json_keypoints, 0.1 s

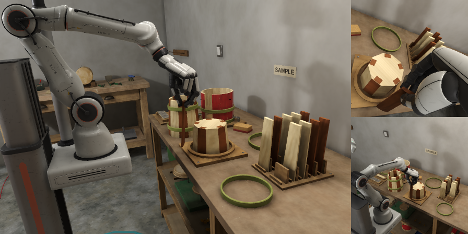R 425 -50 243, -5 2 -100, 87 -50 -5, 4, tips 22 54 176, 34 80 178, 9 81 178, -14 61 80, -31 59 72. Base. Camera 126 -1004 494, 25 92 -30, 96 -29 -8
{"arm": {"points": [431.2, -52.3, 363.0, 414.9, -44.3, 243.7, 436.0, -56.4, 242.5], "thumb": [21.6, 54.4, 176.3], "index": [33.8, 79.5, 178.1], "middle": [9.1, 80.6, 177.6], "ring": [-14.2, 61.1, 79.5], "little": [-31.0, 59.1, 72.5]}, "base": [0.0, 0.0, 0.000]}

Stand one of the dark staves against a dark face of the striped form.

{"arm": {"points": [434.3, -22.3, 360.7, 419.7, -13.4, 241.5, 436.6, -24.1, 240.3], "thumb": [23.5, 66.5, 172.3], "index": [32.3, 72.2, 175.6], "middle": [8.7, 75.0, 174.9], "ring": [-14.4, 61.5, 79.1], "little": [-30.4, 59.1, 72.5]}}
